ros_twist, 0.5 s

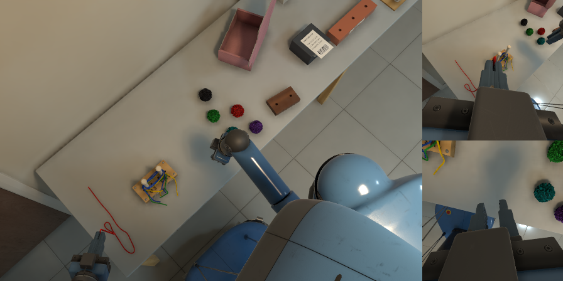R 428 -214 968, 25 11 -96, 41 -91 0, 22. L 434 238 1186, 57 -64 -52, -75 -67 0, 2. Base. Camera 156 73 2366, 22 -21 -95, -69 -72 0

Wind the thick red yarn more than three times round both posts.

right_twist: {linear: {x: 0.000, y: 0.000, z: 0.000}, angular: {x: 0.00, y: 0.00, z: 0.00}}
right_gripper: {position: 0.022}
left_twist: {linear: {x: -0.025, y: -0.057, z: 0.290}, angular: {x: -0.49, y: -0.32, z: -0.50}}
left_gripper: {position: 0.000}
cmd_vel: {linear: {x: 0.000, y: 0.000}, angular: {z: 0.000}}
